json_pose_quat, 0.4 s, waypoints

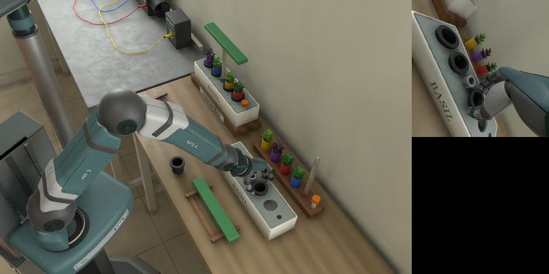R 400 476 87, 32 -7 -95, 21 98 0, 45, tips 15 16 125, 21 76 126, 4 77 125. Base. Camera 661 -203 1154, -37 54 -76, 82 57 0
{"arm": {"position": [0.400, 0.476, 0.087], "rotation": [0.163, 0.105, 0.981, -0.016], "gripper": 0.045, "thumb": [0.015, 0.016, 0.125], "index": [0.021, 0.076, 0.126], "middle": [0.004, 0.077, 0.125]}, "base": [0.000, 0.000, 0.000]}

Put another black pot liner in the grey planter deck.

{"arm": {"thumb": [0.015, 0.015, 0.125], "index": [0.021, 0.077, 0.126], "middle": [0.004, 0.078, 0.125]}}
